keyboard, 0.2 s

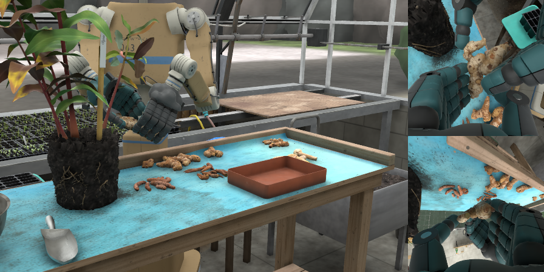R -266 355 1672, 72 67 -20, 39 -15 91, 72, tips 0 -54 181, 43 44 184, 14 44 184, -14 44 184, -43 44 184. L -200 402 1677, -50 85 -20, -32 3 95, 31, tips 0 31 180, 43 -26 184, 14 -26 183, -14 -26 184, -43 -26 183. Camera 563, 0 24 97, 100 -2 0

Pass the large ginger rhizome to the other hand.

R> x6 thumb 0 10 -1 index 0 5 0 middle 0 7 -1 ring 0 5 0 little 0 5 0 L> x15
